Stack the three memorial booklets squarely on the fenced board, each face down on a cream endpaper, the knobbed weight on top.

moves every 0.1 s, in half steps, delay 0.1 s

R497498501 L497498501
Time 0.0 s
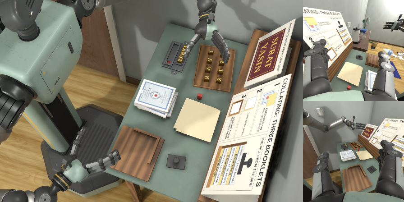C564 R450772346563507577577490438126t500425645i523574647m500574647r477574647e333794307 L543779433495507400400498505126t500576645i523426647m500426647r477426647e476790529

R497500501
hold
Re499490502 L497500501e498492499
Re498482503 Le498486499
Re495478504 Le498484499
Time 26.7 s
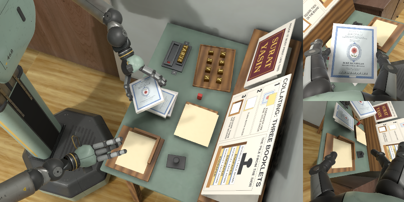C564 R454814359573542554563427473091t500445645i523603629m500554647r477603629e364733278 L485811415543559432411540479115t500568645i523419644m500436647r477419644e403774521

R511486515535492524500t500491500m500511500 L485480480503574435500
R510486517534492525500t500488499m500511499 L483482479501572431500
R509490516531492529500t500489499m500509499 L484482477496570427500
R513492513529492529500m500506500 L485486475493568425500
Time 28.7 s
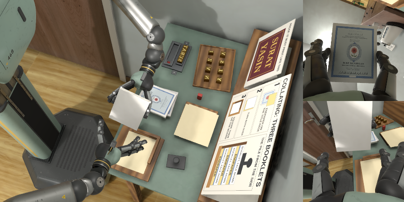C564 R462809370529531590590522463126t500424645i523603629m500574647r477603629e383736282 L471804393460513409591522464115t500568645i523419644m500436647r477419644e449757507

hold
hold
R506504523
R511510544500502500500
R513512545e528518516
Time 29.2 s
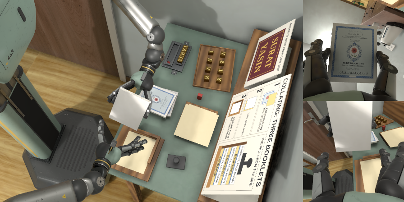C564 R462810372529531590590522463126t500424645i523603629m500574647r477603629e383737283 L471804393460513409591522464115t500568645i523419644m500436647r477419644e449757507

R508508534
R507506529
R506506523
R503504514
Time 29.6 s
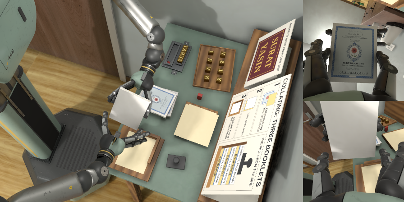C564 R465812380530531590590522463126t500424645i523603629m500574647r477603629e388741286 L472804393460513409591522464115t500568645i523419644m500436647r477419644e449758507

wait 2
Rt500502500m500498500
Rt500505500m500494500
Rt500508500m500492500
Rt500510500m500490500
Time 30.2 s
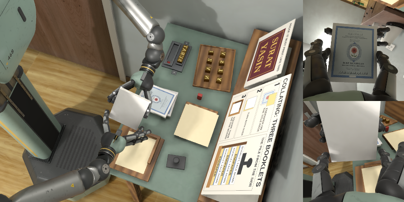C564 R465813382530531590590522462126t500427645i523603629m500571647r477603629e389742287 L471804393460513409591522464115t500568645i523419644m500436647r477419644e449758507

Rt500503501i500500501m500497501r500499501
Rt500509503i500497503m500484504r500496504
Rt500520505i500494505m500467504r500494505
Rt500527505i500494505m500458502r500494505
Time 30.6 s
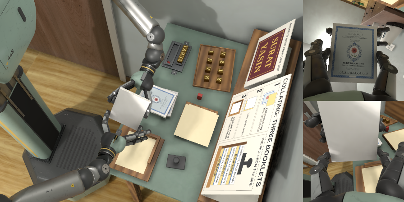C564 R465813382530531590590522462117t500431645i523602629m500566648r477602630e389742287 L472804393461513409591522464115t500568645i523419644m500436647r477419644e449758507

Ri500494505r500494505
Rt500529503i500494505m500458500r500494505
Ri500493505r500493505
Ri500493505
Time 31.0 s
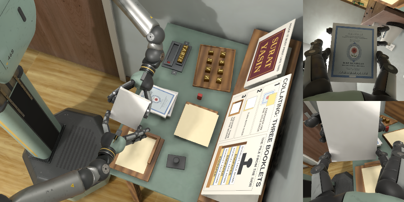C564 R465813382530531590590522462114t500432646i523595636m500564648r477595636e389742287 L471804393460513409591522464115t500568645i523419644m500436647r477419644e449758507

Ri500494504
Ri500494503r500496502 Lt500483503m500526502
Lt500495502m500509502
Ri500497502r500495503 Lt500501500m500499500
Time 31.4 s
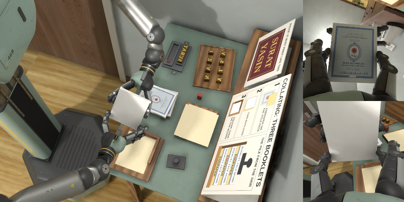C564 R465813382530531590590522462114t500432646i523585642m500564648r477587641e389742287 L472804393461513409591522464116t500568645i523419644m500435647r477419644e449758507

Ri500495503r500495503
Lm500499500
Ri500499500 Lt500500501
Ri500500499 Lt500502501m500497501
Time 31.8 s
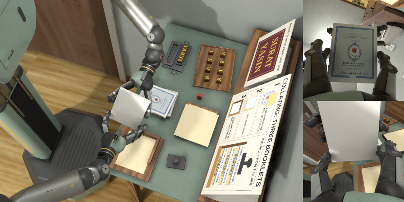C564 R465813382530531590590522462114t500432646i523581644m500564648r477582644e389742287 L471804393460513409591522464120t500571645i523419644m500433647r477419644e449758507

Ri500499500 Lt500505500i500493496m500493500r500493496
Ri500497501 Lt500505500i500488493r500488493
Lt500503500i500484489r500484489
L502498508i500487490r500487490
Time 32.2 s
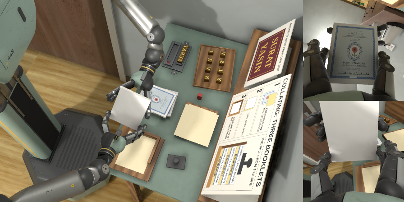C564 R465813382530531590590522462114t500432646i523579644m500564648r477582644e389742287 L471803393460512409591522464126t500576645i523410639m500426647r477410639e449758507

L517492543t500499500i500492494r500492494
R498498499497500501500 L532488577i500494495r500494495
R501506491489498502500 L538488586
R505514482478496504500 L531488575i500498498r500498498
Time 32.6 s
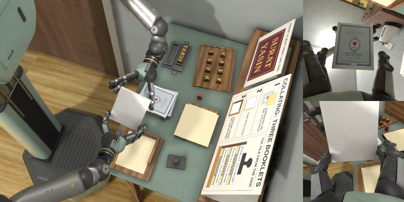C564 R465813381530533590590522462114t500432646i523578645m500564648r477582644e389741287 L476802404461513409591522464126t500576645i523399631m500426647r477399631e449754511

R508520471467494506500 L523490552
R508524464459494506500 L512494532i500499499r500499499
R509528458454494507500 L504496515
R509530458453494509500e546464507
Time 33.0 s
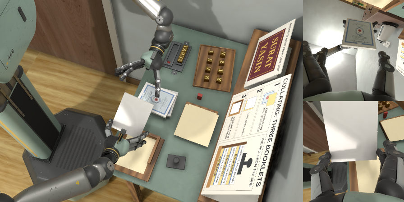C564 R468819375525557579591515460114t500432646i523578645m500564648r477582644e393735286 L481801415461513409591522464126t500576645i523398629m500426647r477398629e450749516

R509530458450492509500e556462514
R510530461451492508500
R510528464454492507500
R509526465458494508500
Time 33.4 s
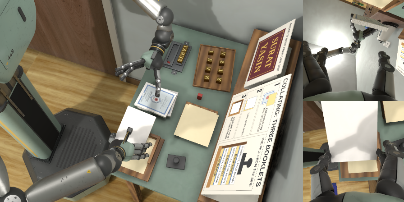C564 R470827365517583553592506461114t500432646i523578645m500564648r477582644e404728288 L481801415460513409591522464126t500576645i523398629m500426647r477398629e451748516

R507522468464496507500
R504518476469496506500
R502510487482498502500
hold
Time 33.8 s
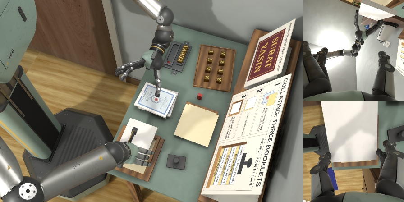C564 R472832358512594531593500464114t500432646i523578645m500564648r477582644e413726294 L481801415460512409591522464126t500576645i523398629m500426647r477398629e451748516

hold
hold
hold
hold
hold
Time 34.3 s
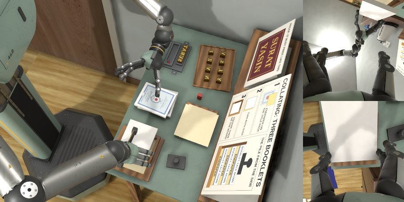C564 R472832358512595530593500463114t500432646i523578645m500564648r477582644e414726295 L481801415460513409591522464126t500576645i523398629m500426647r477398629e451748516

R492512487
R485526473
R482532466e489508495
R484530470502502501500
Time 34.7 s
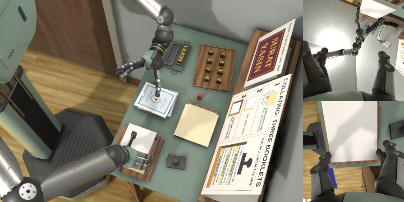C564 R471836354512595530593500463114t500432646i523578645m500564648r477582644e413727294 L481801415460512409591522464126t500576645i523398629m500426647r477398629e451748516

R492528483
R498526496
R502524504
R502522504
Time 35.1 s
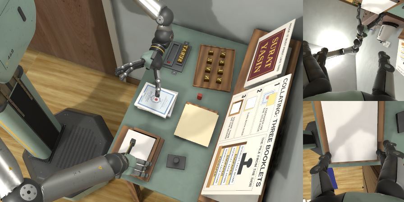C564 R470843351512595530593501463114t500432646i523578645m500564648r477582644e412729294 L481801415460513409591522464126t500576645i523398629m500426647r477398629e451748516

R501516503
R497510501t500521503m500468502
R497504501t500507502i500499500m500489502
Rt500499500m500500501
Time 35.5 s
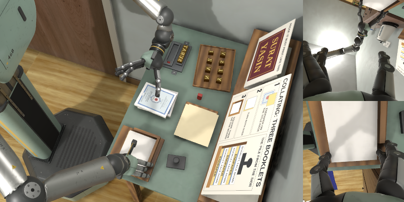C564 R470846351512595530593500462115t500432646i523580644m500565648r477582644e412732296 L481801415460513409591522464126t500576645i523398629m500426647r477398629e451748516

Rm500500501
Ri500499501m500500501
Rt500499500
Rt500497500m500501500
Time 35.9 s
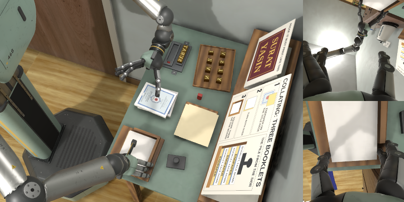C564 R470847351512595530593500462119t500430645i523581643m500568648r477582644e412732296 L481801415460513409591522464126t500576645i523398629m500426647r477398629e451748516

Rt500494500i500505497m500504500r500505497
Ri500506497m500506499r500510494
Ri500518488r500517488
R497494501i500516489m500502499r500517487
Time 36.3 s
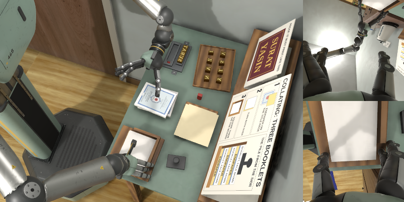C564 R470847351512595530593500462126t500424645i523586641m500572648r477589640e412732296 L481801415460513409591522464126t500576645i523398629m500426647r477398629e451748516

R497476501i500513491r500510492
R498454499
R498434499i500503498r500501499e500462483
R500426500r500501499e500456483
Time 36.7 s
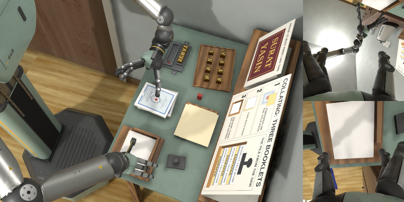C564 R470840351512594531593500462126t500424645i523602630m500574647r477602630e411729294 L481801415460512409591522464126t500576645i523398629m500426647r477398629e451748516

R500448500
hold
Ri500501499
hold
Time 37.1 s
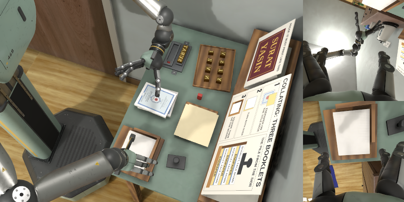C564 R470832351512594530593500462126t500424645i523602630m500574647r477602629e411723291 L481801415460513409591522464126t500576645i523398629m500426647r477398629e451748516

hold
hold
hold
R521490519492498487500t500503500m500497500 L498502506511490520500
R544482535483496476500t500507500m500493500 L499506512523478540500
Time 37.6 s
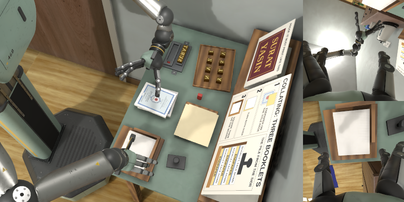C564 R471832351513595530593499463126t500425646i523601630m500573647r477602629e411723291 L481801415461513409590524465126t500576645i523398629m500426647r477398629e451748516

R553478546479496474500t500510499m500491500 L498508518527472552500
R553478546479496474500t500510499m500490500 L499508519528468558500
R553480543480496472500t500509499m500490500 L499512519528462565500
R551484539480496472500t500507499m500490499e541502540 L499512519528458570500
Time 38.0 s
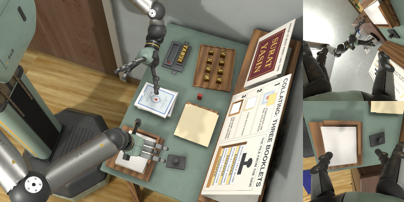C564 R483827361531594517591475468108t500436645i523601630m500562647r477602629e417724297 L482803418476519405576564493126t500576645i523398629m500426647r477398629e440753523

R551490542480496472500t500506500m500489500e543504547 L499512519527454574500
R551492542480496472500t500506500m500489500e539510549 L501512520523450576500
R549498541482496473500t500507500m500489500e537514552 L501514520518446580500
R551502542480496472500t500508500m500489500 L500514522516442583500
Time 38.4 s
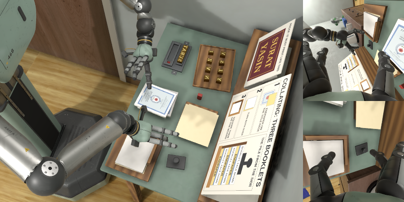C564 R495825370550586505585452476088t500443645i523601630m500548647r477602629e426725307 L483806423498528404524593527126t500576645i523398629m500426647r477398629e425758530

R552508541480496472500t500509500m500489500 L500514522511438583500
R551512539482496473500t500509500m500489500 L501514520507434582500
R544512535483496476500t500509500m500489500 L501514520504432580500
R537510530486496478500t500509500m500488500e524514557 L501514520500428578500
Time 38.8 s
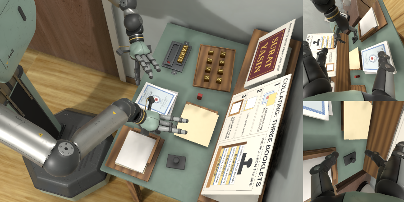C564 R507827379566575495574434486065t500452645i523601630m500535647r477602629e433730320 L484810428521541411451583526126t500576645i523398629m500426647r477398629e410761534

R526506522490498483500t500509500m500488500e519506547 L501516520495426574500
R514502512494498491500t500509500m500488500 L501514520491426566500
R505502503498498496500t500510500m500494500 L500514517490426561500
R500500500499500497500t500511500m500494500 L501514516488428557500
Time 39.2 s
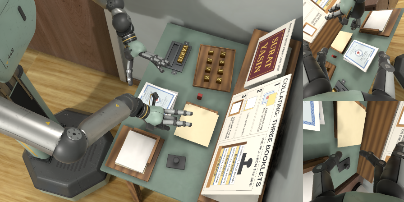C564 R513828384573567491567426492041t500462645i523601630m500521647r477602629e437732330 L485814434542554427412543481126t500576645i523398629m500426647r477398629e396766532

Rt500512500m500496500 L503512517485428550500
Rt500512500 L503512517487430544500
Rt500512500 L501512516487436537500
Rt500506498i500501499m500490497r500499501 L501512516489440531500
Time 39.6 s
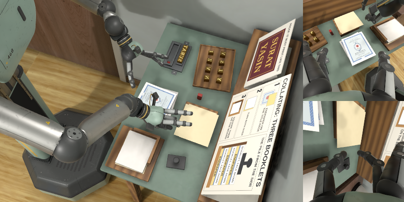C564 R513828384574567491566425492024t500475646i523601630m500517647r477602629e437732330 L486818438554565446426506433126t500576645i523398629m500426647r477398629e386772524

Rt500502500m500499500r500501500 L503510514498454521500
Rt500503499 L502510511508470510500
Rt500503500i500502498 L500510510511478505500
L502506508509482504500
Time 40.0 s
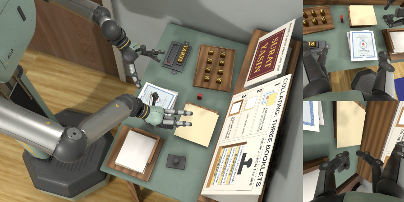C564 R513828384574567491566426492017t500480645i523601631m500515647r477603629e437732330 L487821442559572464451497413126t500576645i523398629m500426647r477398629e381777516

Ri500503497 L499502504506490502500
L499500502503496499500
L498498499
hold
